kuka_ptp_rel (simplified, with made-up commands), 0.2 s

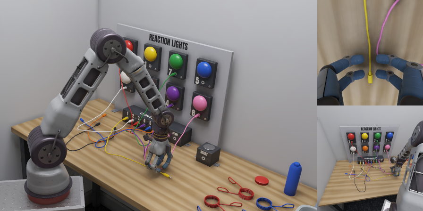R joints 79 26 122 0 32 -28, 398 -448 17, 0 -1 -100, 62 -78 1, 22, tips 18 -19 131, 18 19 131, -18 19 131, -18 -20 131. Torso joints 301. Base. Camera -925 -73 893, 89 -24 -39, -23 -97 8

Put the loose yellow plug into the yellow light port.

PTP_REL {A1 1.74, A2 1.94, A3 -0.96, A4 0.03, A5 -0.98, A6 -1.77}
GRIP(22.1)
